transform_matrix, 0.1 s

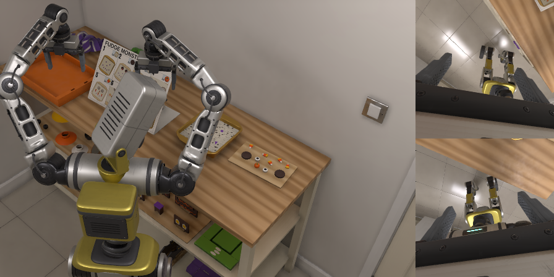R 327 -99 458, 0 0 -100, 0 -100 0, 110. L 396 240 454, 0 0 -100, 0 -100 0, 110. Base. Camera -1020 -341 1477, 73 3 -68, 8 -100 4
right matrix: 1.000 0.000 0.000 0.327 0.000 -1.000 0.001 -0.099 0.000 -0.001 -1.000 0.458; gripper: 0.110
left matrix: 1.000 0.001 0.000 0.396 0.001 -1.000 -0.001 0.240 0.000 0.001 -1.000 0.454; gripper: 0.110
base: 0.000 0.000 0.000

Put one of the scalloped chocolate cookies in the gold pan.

right matrix: 1.000 -0.004 0.003 0.329 -0.004 -1.000 -0.003 -0.107 0.003 0.003 -1.000 0.450; gripper: 0.107
